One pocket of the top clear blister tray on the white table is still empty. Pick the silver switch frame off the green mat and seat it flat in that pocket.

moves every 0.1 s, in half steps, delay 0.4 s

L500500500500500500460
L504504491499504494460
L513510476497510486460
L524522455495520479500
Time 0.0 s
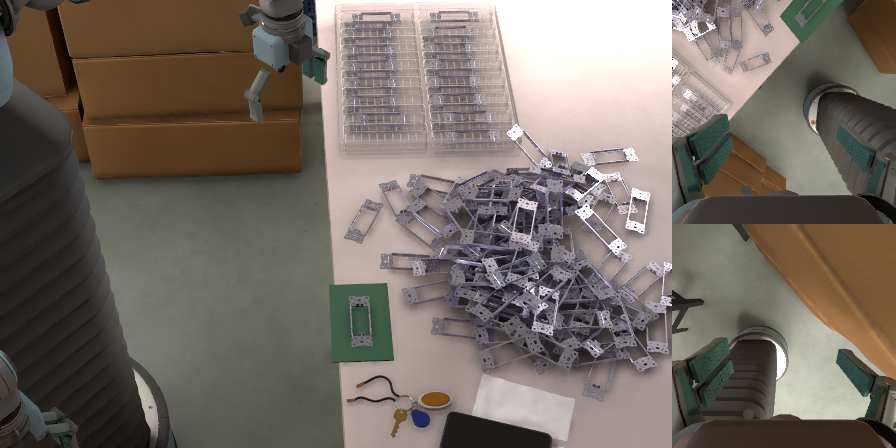C548 R396820424500600500433500426120e353781462 L480781568500600500433500426120e447744615

L537530433493528471500
L546538417492534467500
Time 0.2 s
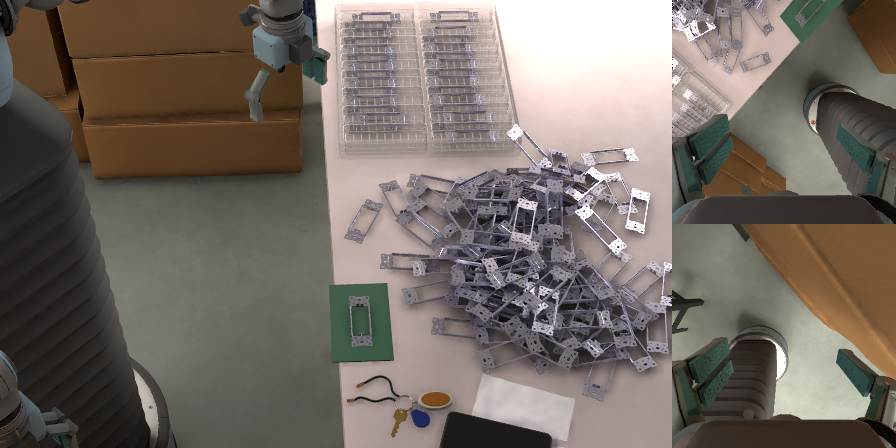C548 R396820424500600500433500426120e353781462 L480781568500600500432500426120e447744615

L550542410494538468460
L550542410498538476460
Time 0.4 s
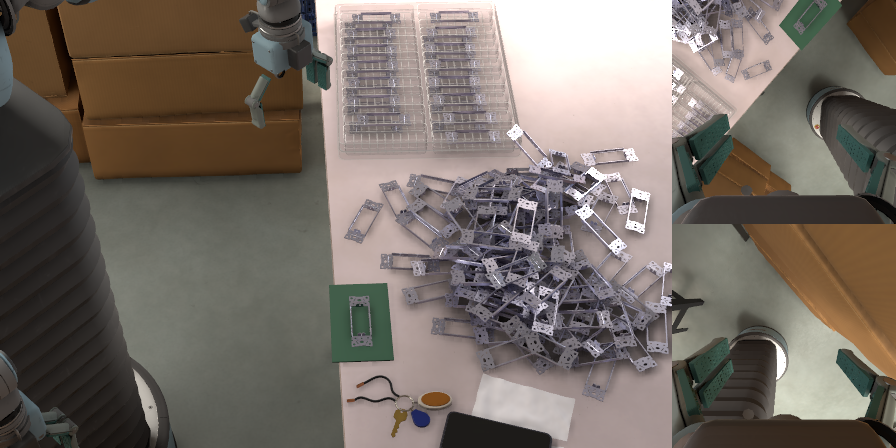C548 R396820424500600500433500426120e354781462 L482783565506600498429503430120e447746614

L549542408502538483460
L548544408506538492460
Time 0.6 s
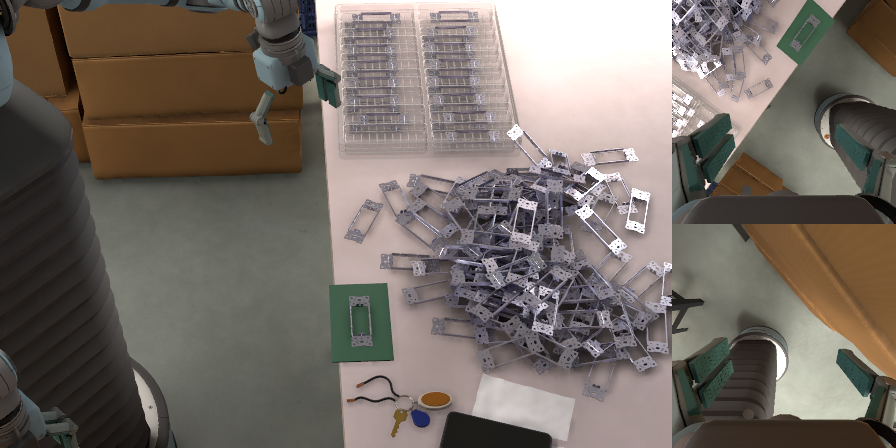C548 R396820424500600500433500426120e354781462 L486787558516599494422509438111e447754608

L546544409508538500460
L545544407509540510467
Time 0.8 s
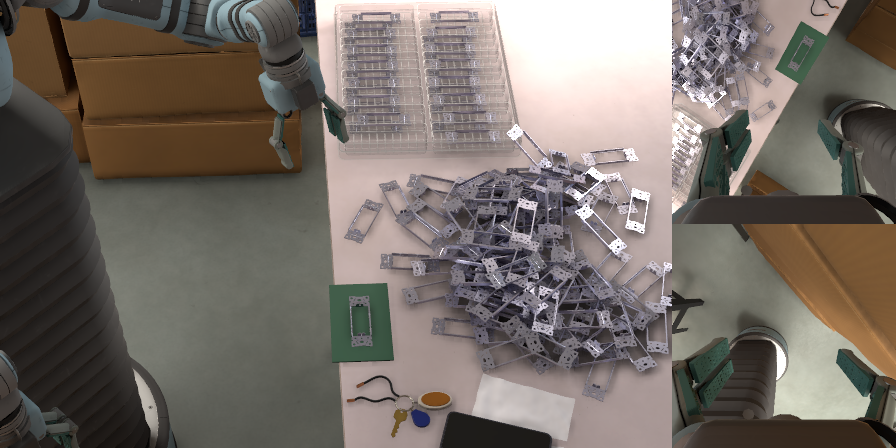C548 R396820424500600500433500426120e354781462 L493792546525596489414517452063e446768592

L546542409509540518500
L535534425507532519500
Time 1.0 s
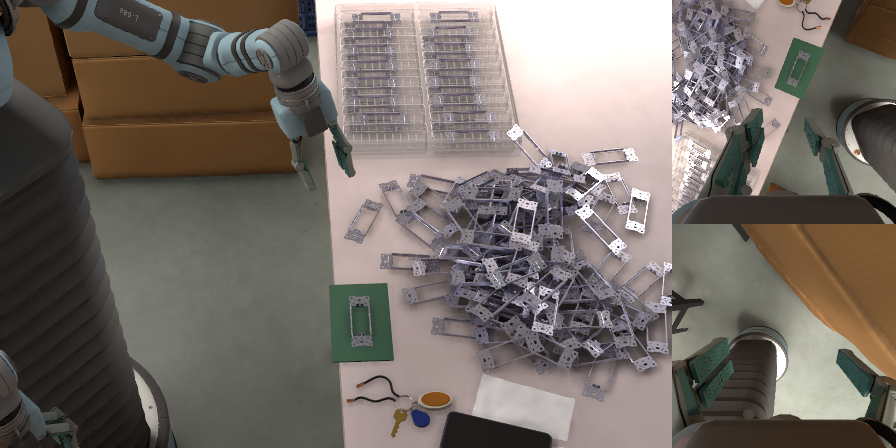C548 R396820424500600500433500426120e354781462 L497796539526596488410520462043e446771586

L521520452505522513500
L512508474501512506500
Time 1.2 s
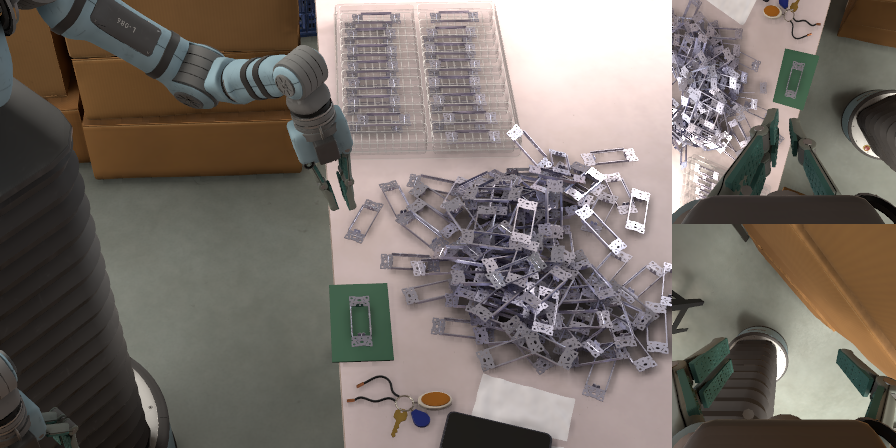C548 R396820424500600500433500426120e354781462 L502801529521597488405518476003e446773572

hold
hold
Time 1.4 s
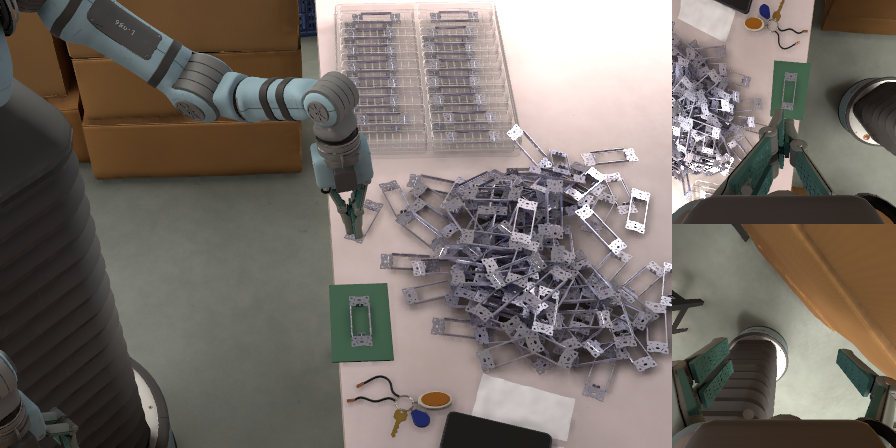C548 R396820424500600500433500426120e354781462 L506805520510599489401509490000e449767558

hold
L500502500
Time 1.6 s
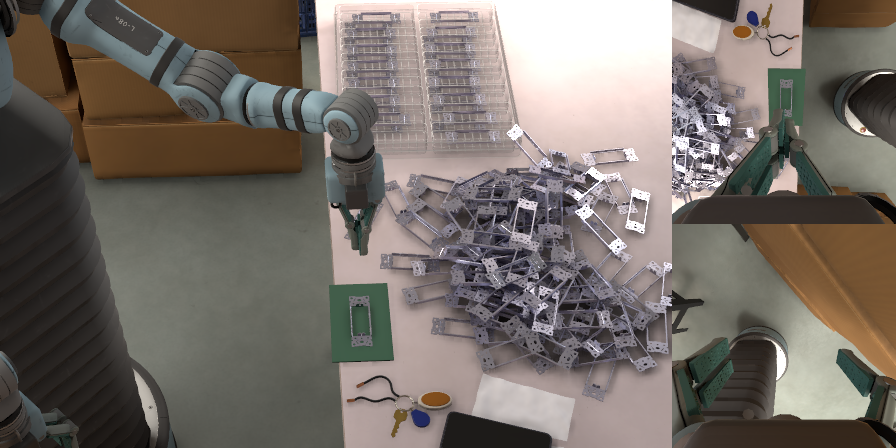C548 R396820423500600500433500426120e353781462 L508807516504599490400504497000e452759550

R500504500 L500506498
R500512500e500514500 L500514498e500514500
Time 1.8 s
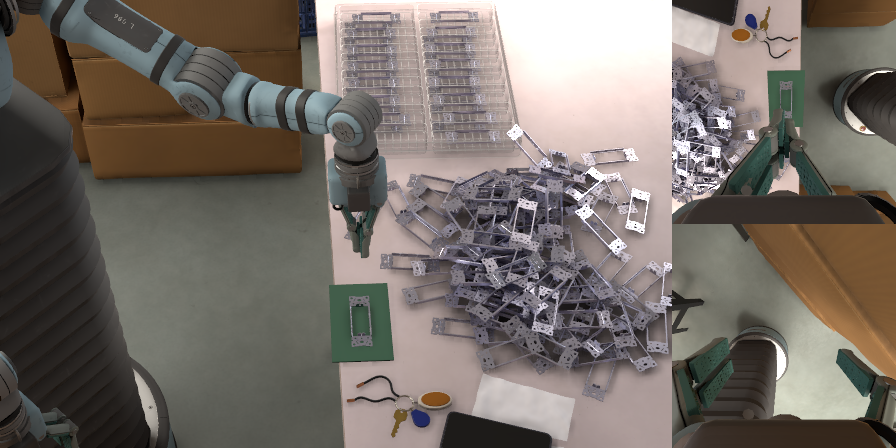C548 R396820424500600500433500426120e354781462 L508807515504599490400504497000e453756549

R498526500e500528500 L500524500e500528500
R498540500e500542500 L500538502e500542500
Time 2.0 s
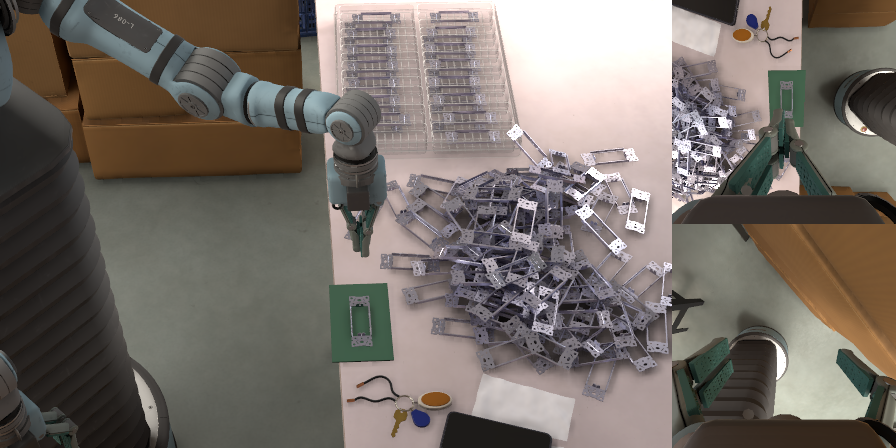C548 R396820424500600500433500426120e354781462 L509807516505599489400505497000e452757549

R500546500e500544500 L500546500e500544500
R500554500e498544500 L500554500e498546499
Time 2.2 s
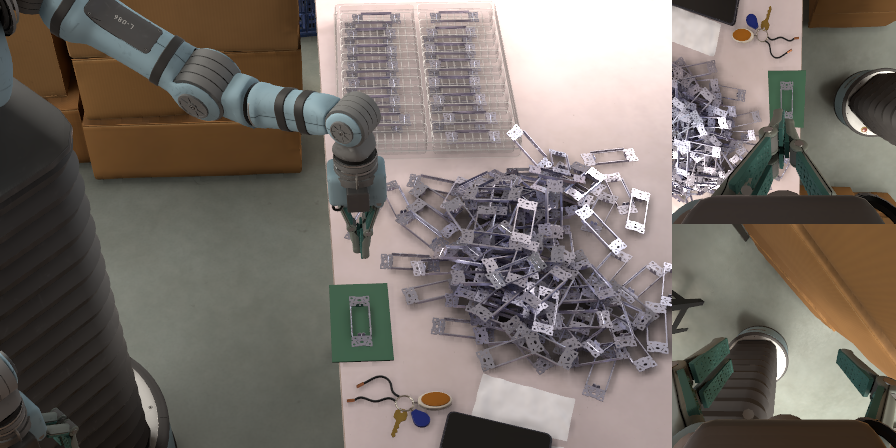C548 R396821424500600500433500426120e353782462 L508808515505599489400505497000e452758549

R500548500e498542500 L500548500e500542498
R500540500e500540500 L500538500e500540500
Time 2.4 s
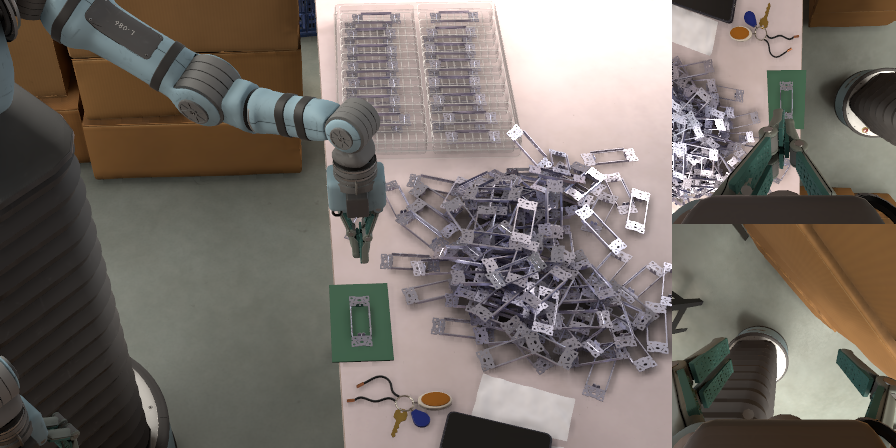C548 R395824424500600500433500426120e353784462 L508811516505599489400505497000e452760549

R500536500e500540500 L500536500e500540500
R500540500e500542500 L500540500e500542500
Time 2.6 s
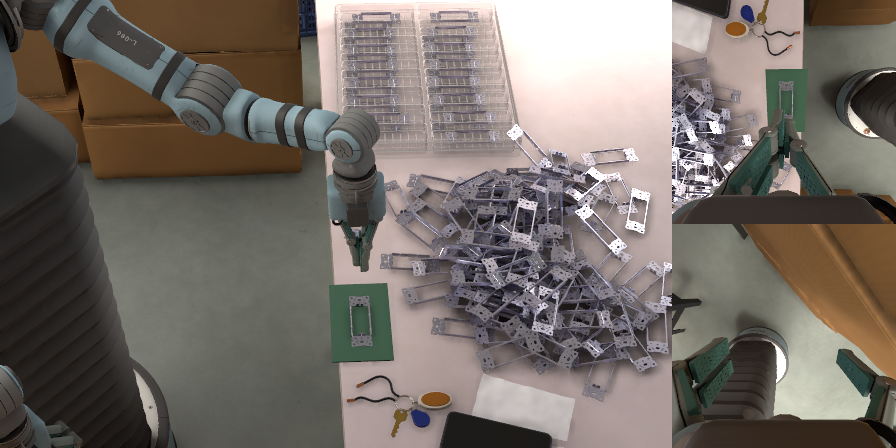C548 R396831424500600500433500426120e353791463 L508818516505599489400505497000e452767549

R500542500e500542500 L500542500e500544500
R500540500e500542500 L500540500e500542500
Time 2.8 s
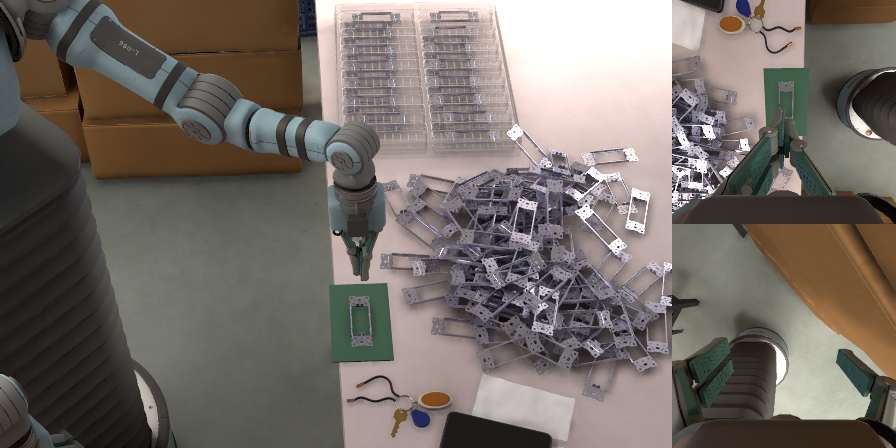C548 R396835424500600500433500426120e353793463 L508822516505599490400505497000e452769549

R500540500e500542500 L500540500e500542500
R500540500e500542500 L500540500e500542500
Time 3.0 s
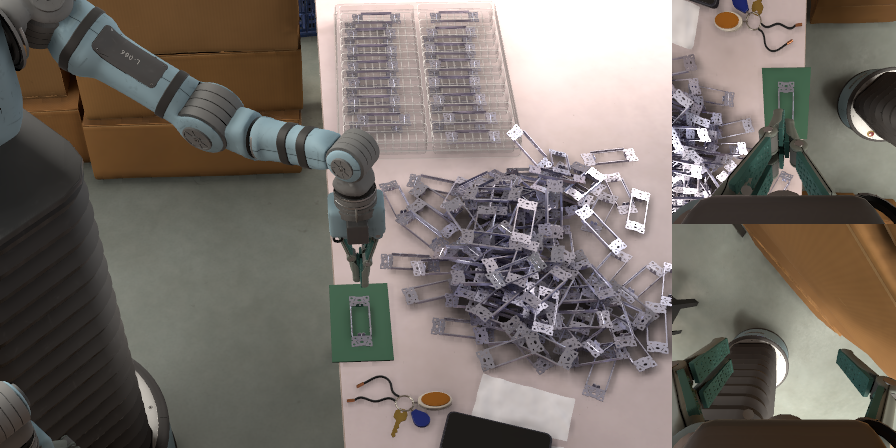C548 R396839424500600500433500426120e353798463 L508826516505599489400505497000e452773549

R500540500e500542500 L498540500e500544500
R500542500e500542500 L498542500e500544500
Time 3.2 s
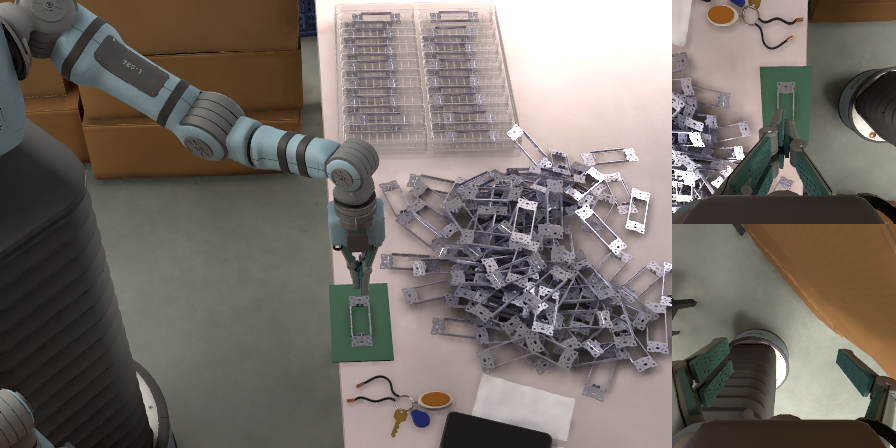C548 R396844424500600500433500426120e353802463 L509831515505599489400505497000e452778549

R500540500e500542500 L500540500e500540500
R500536500e500542500 L500536500e500540500
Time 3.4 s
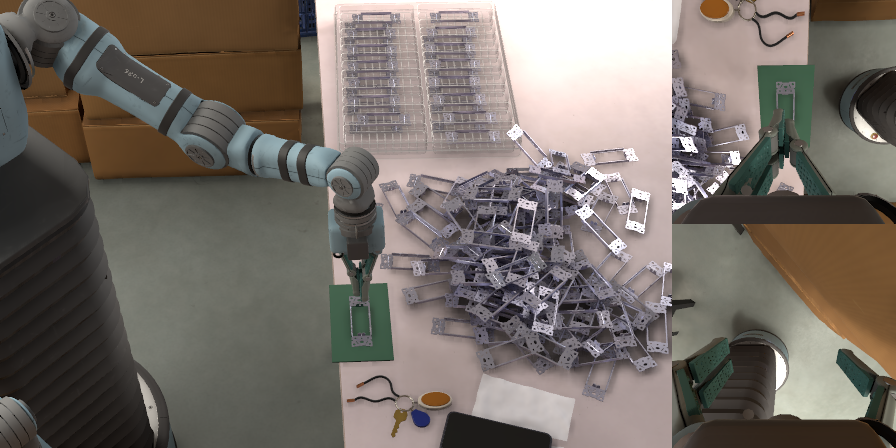C548 R396848424500600500433500426120e353806463 L509835515505599489400505497000e452782549

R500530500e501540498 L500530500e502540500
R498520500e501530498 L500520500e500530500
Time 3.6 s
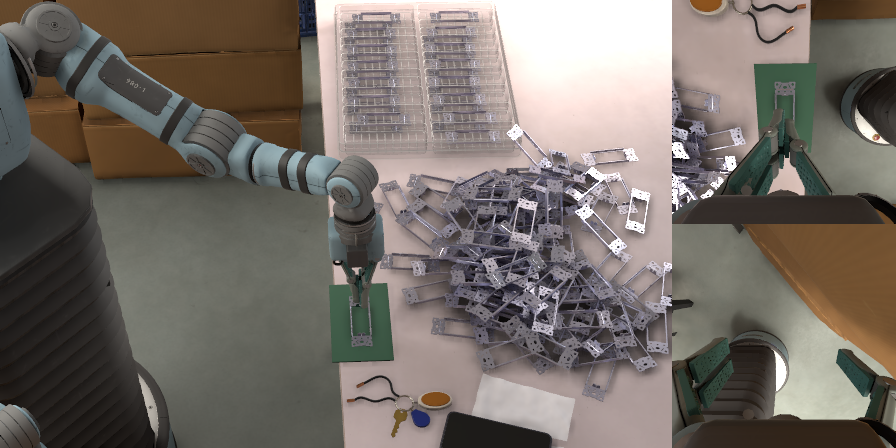C548 R396852424500600500433500426120e353811462 L508839516505599489400505497000e452787549

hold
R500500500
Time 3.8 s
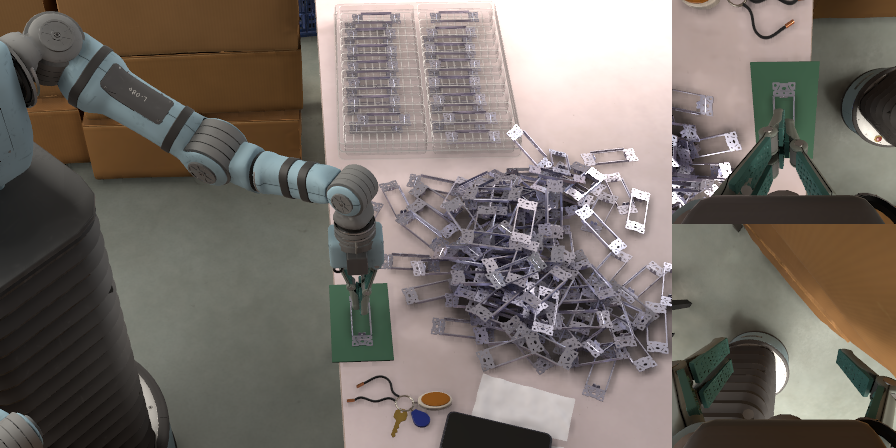C548 R396857424500600500433500426120e353815463 L508844515505599489400505497000e452791549

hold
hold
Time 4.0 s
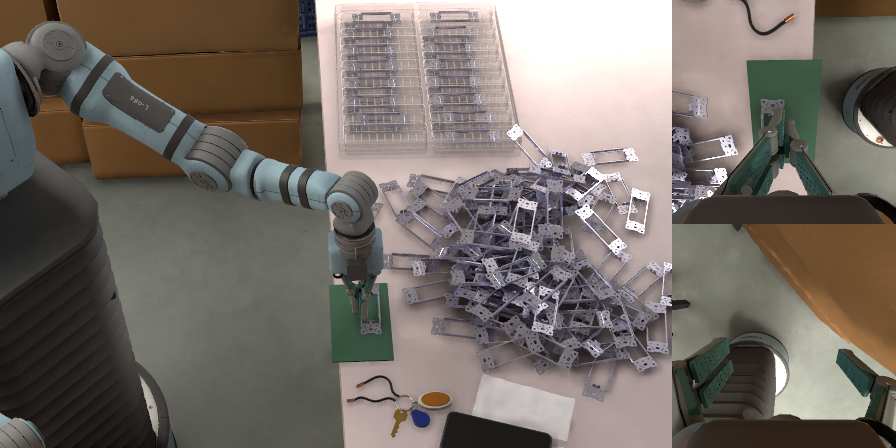C548 R396860424500600500433500426120e353820462 L508847516505599489400505497000e452796549

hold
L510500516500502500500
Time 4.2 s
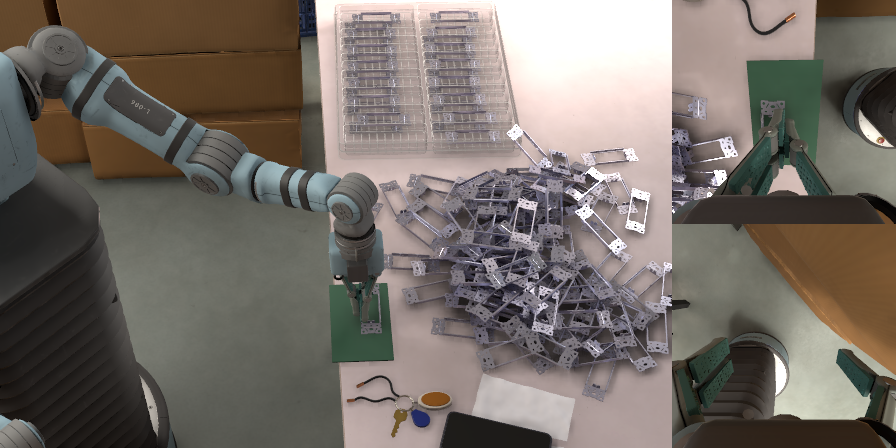C548 R396860424500600500433500426120e353822462 L509847515505599489400505497000e452797549

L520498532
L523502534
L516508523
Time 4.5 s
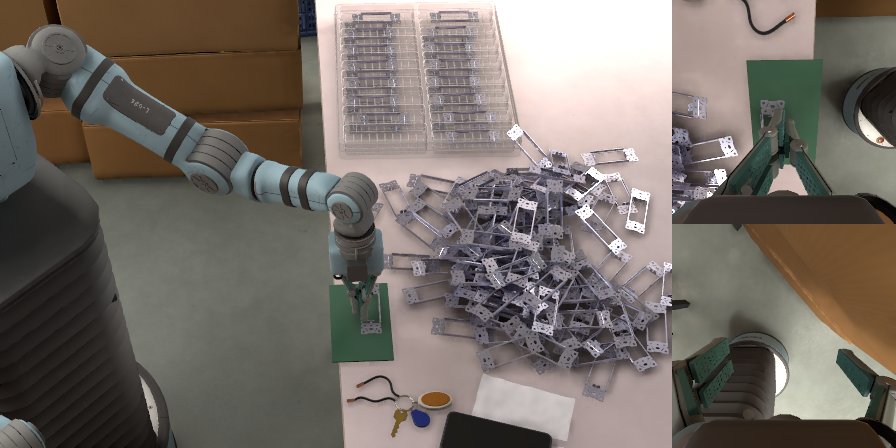C548 R396860424500600500433500426120e354821462 L509847515505599489400505497000e452797549

L509506512
hold
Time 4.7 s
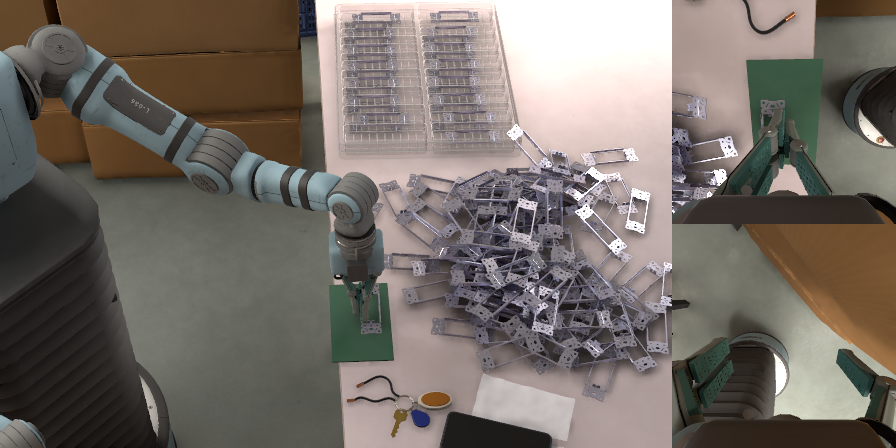C548 R396860424500600500433500426120e354821462 L509847517505599489400505498000e453797549

L500500500
hold
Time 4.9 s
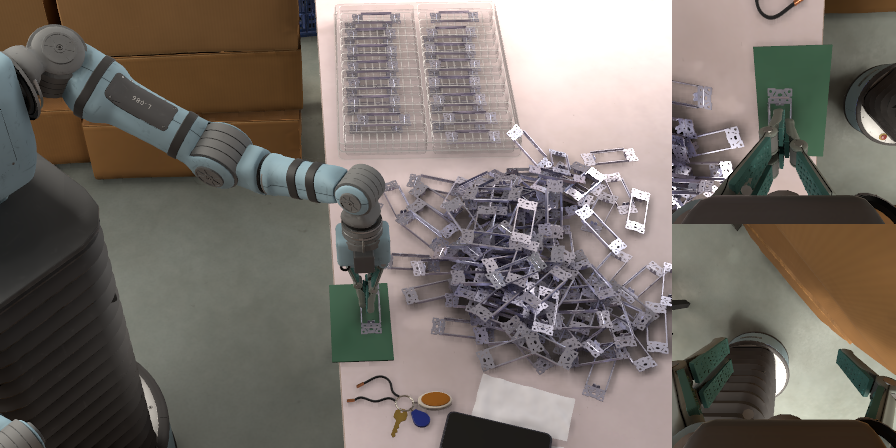C548 R396860424500600500433500426120e354821462 L512847520505599489400505498000e454795551

L500502500
L500510500502502500500
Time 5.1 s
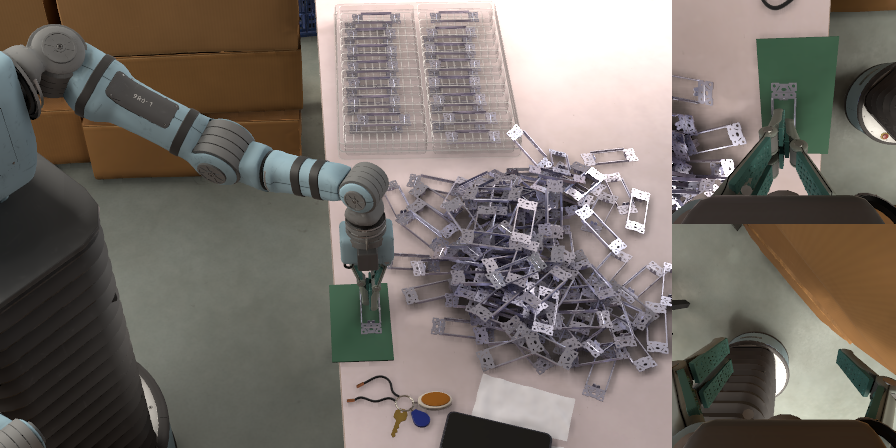C548 R396860424500600500433500426120e354821462 L513848522505599489400505498000e455794552

L500518498
L500518498
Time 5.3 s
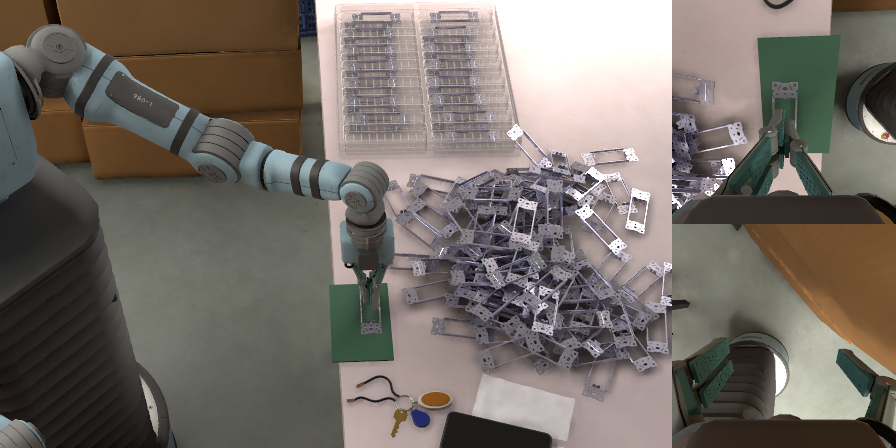C548 R396860424500600500433500426120e354821462 L513848522505599489400505498000e455794552

L500514500
L500512502
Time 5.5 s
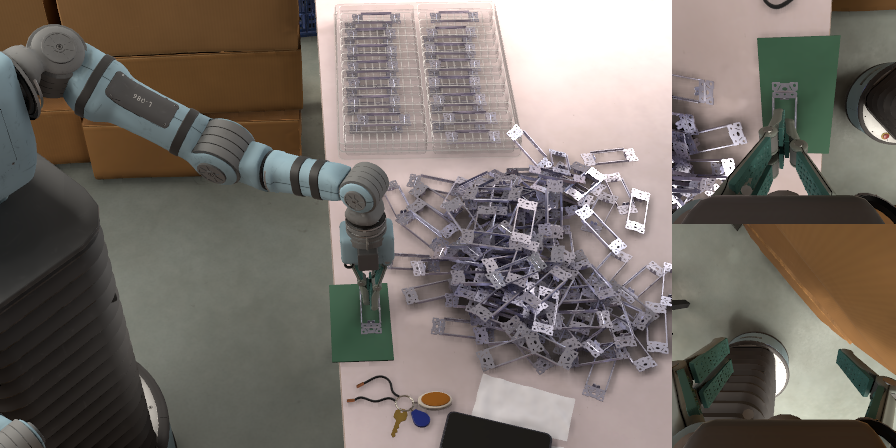C548 R396860424500600500433500426120e354821462 L513848522505599489400505498000e455794552

L498508500
L498504500
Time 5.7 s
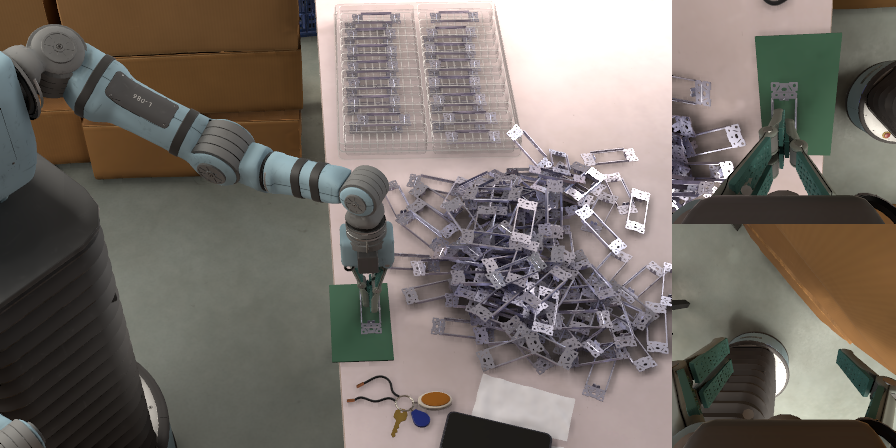C548 R396860424500600500433500426120e354821462 L513850522505599490400505499000e455794551

L500502500500500498511
hold
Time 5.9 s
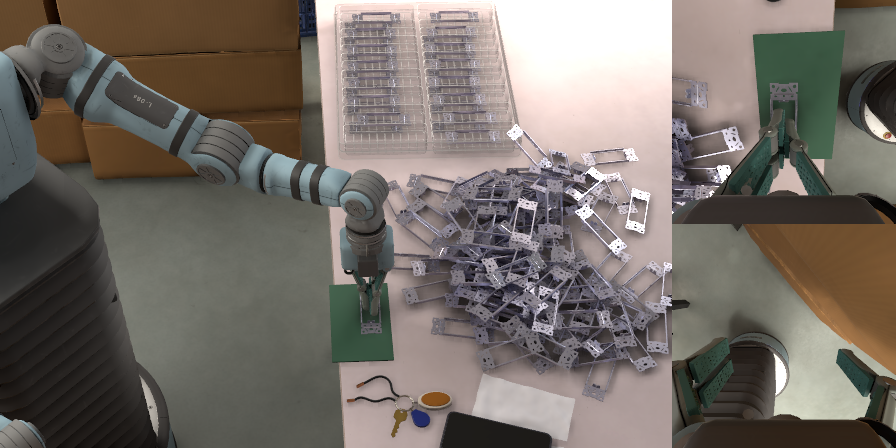C548 R396860424500600500433500426120e354821462 L513851522505599490400505499000e455794551

hold
hold
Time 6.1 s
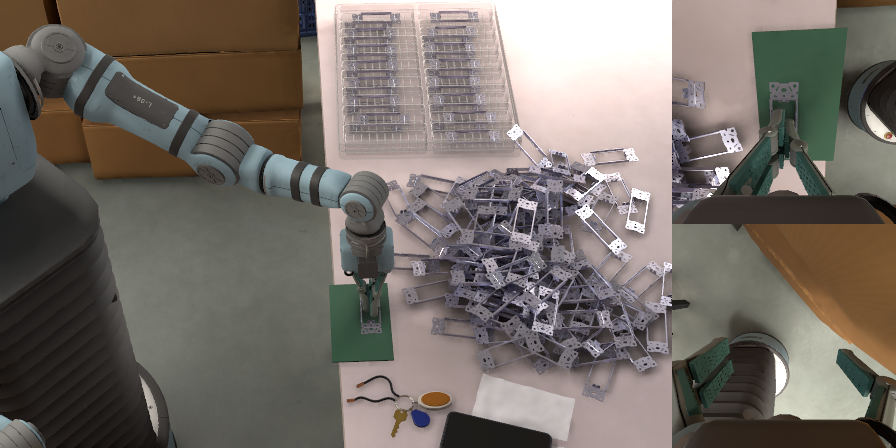C548 R396860424500600500433500426120e354821462 L513852522505599490400505499000e455794551

L502502500
L502498500
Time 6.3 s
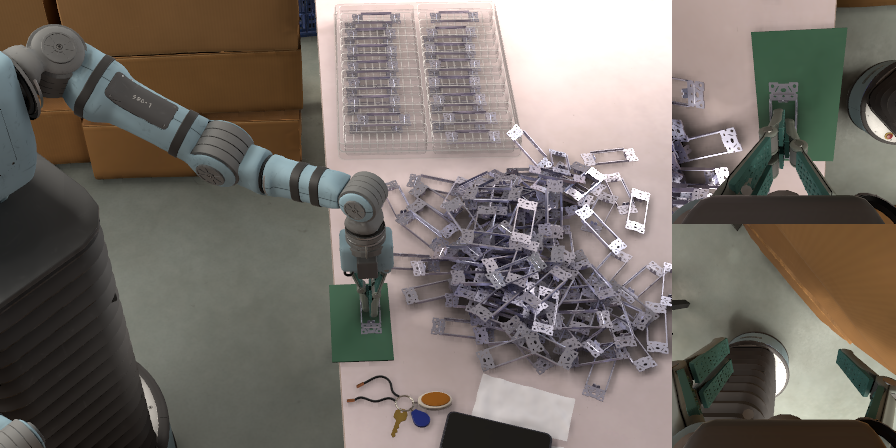C548 R396860424500600500433500426120e354821462 L513852522506599490400506499000e454795551

L500490500
L500478500
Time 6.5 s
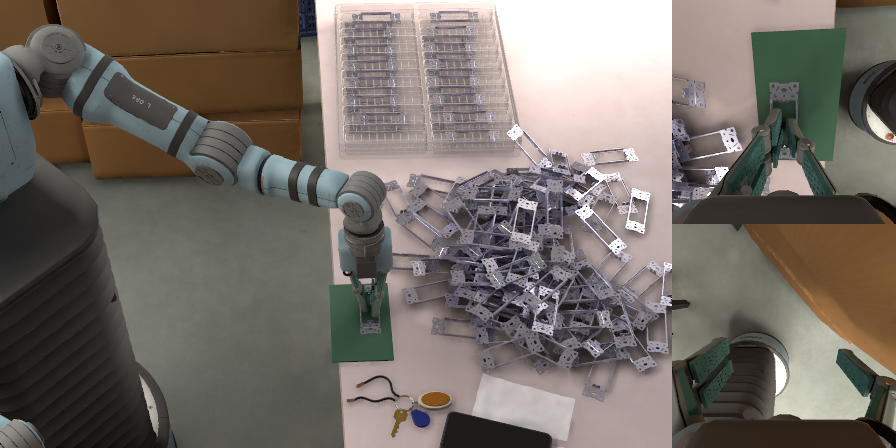C548 R395860424500600500433500426120e354821462 L513852522506599490400506499009e454795551

L500468500
L500462500
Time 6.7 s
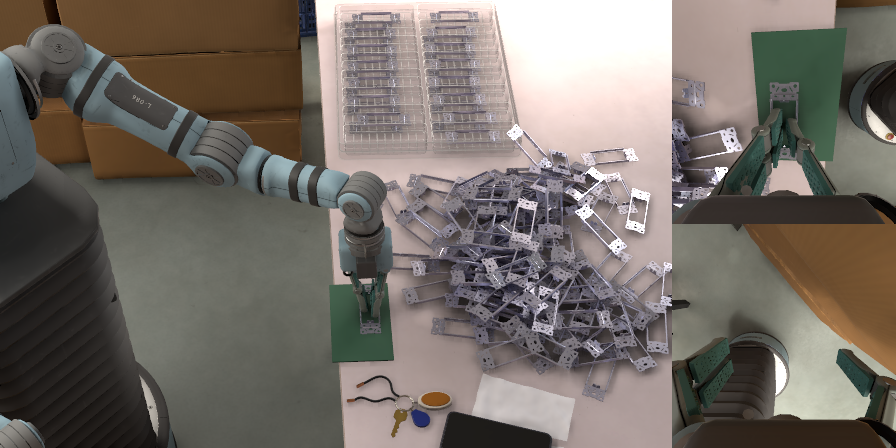C548 R396860424500600500433500426120e354821462 L513852522506599490400506499009e454795551

L500464500
L500478500
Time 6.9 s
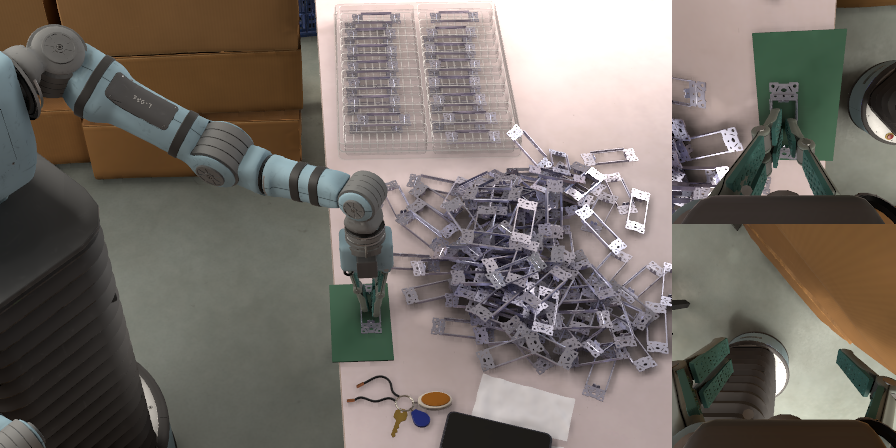C548 R396860424500600500433500426120e354821462 L513852522506599490400506499009e454795551

hold
hold
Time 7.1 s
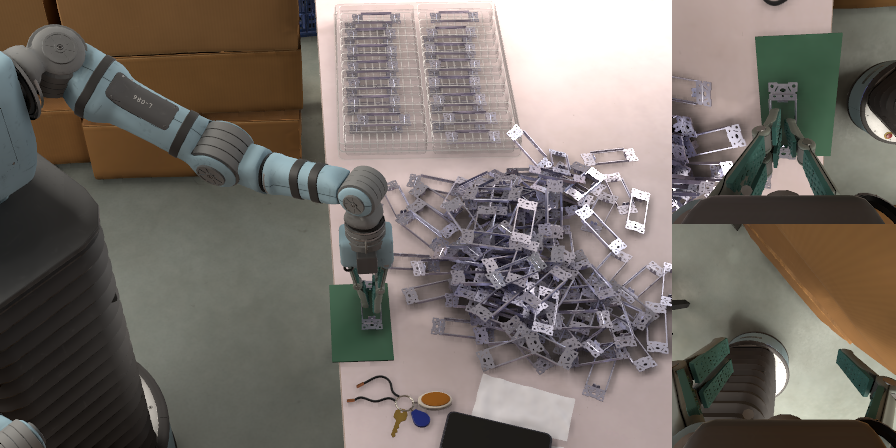C548 R396860424500600500433500426120e354821462 L513848522506599490400506499009e454795552

hold
L499494521500492500500
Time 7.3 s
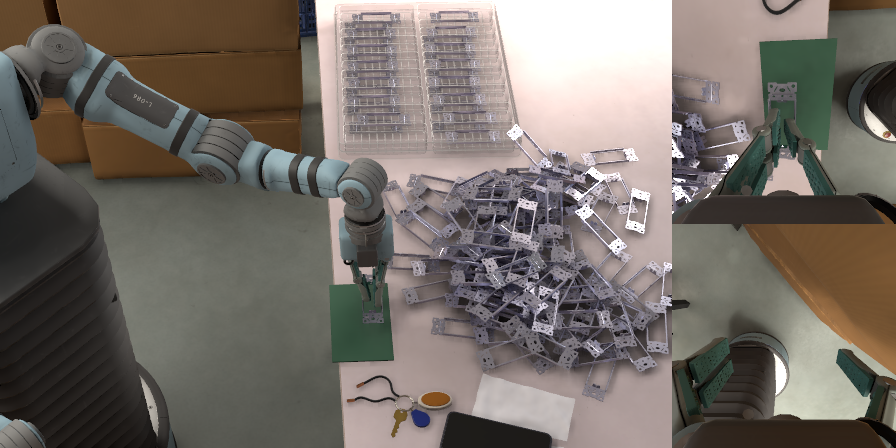C548 R396860424500600500433500426120e354821462 L513844522506599490400506499009e455794552

L501488545500480500500
L504482575500466500500
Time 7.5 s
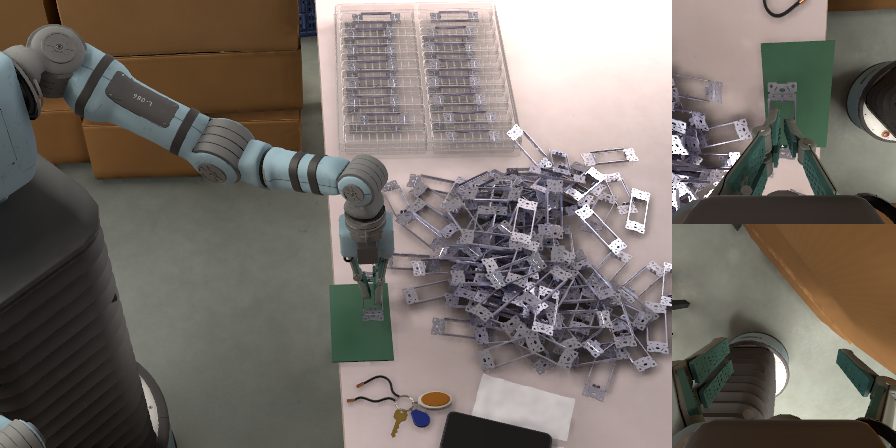C548 R396860424500600500433500426120e354821462 L513844522506599490400506499009e455794552

L507478595500456502500
L507478603500452502500
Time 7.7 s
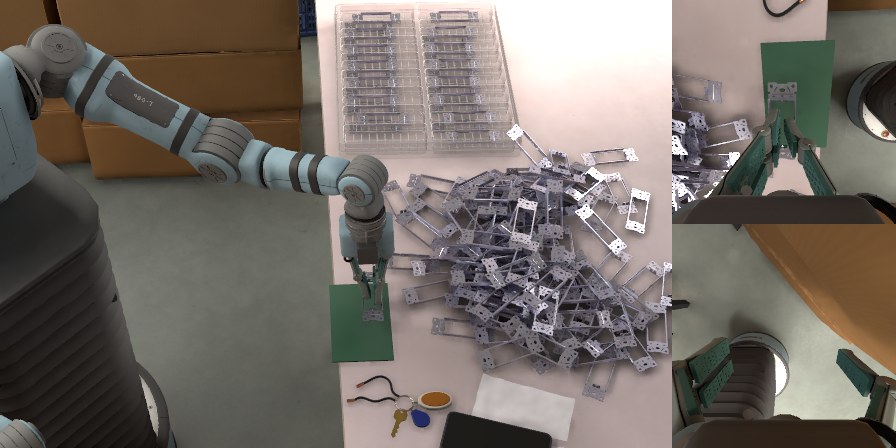C548 R396860424500600500433500426120e354821462 L513843522506599490400506499009e455794552

L507480605500452502500
L507482605500452500500
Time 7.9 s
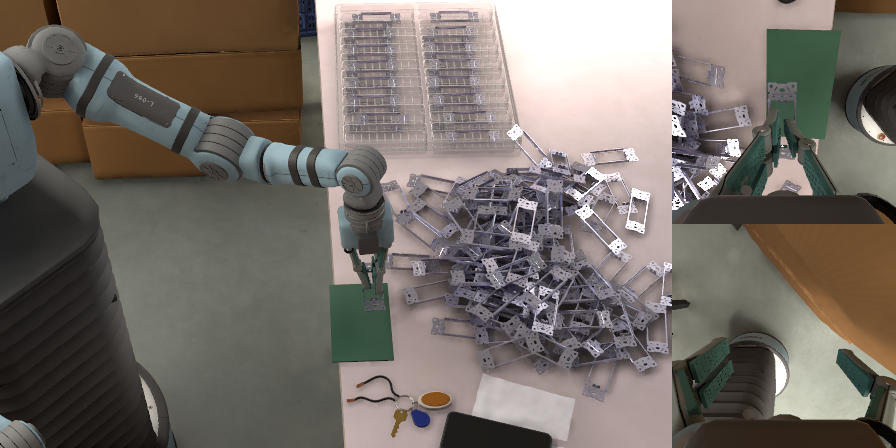C548 R396860424500600500433500426120e354821462 L513842528507599491401506489009e455796555

L507484605500452500500
L505486606500450502500
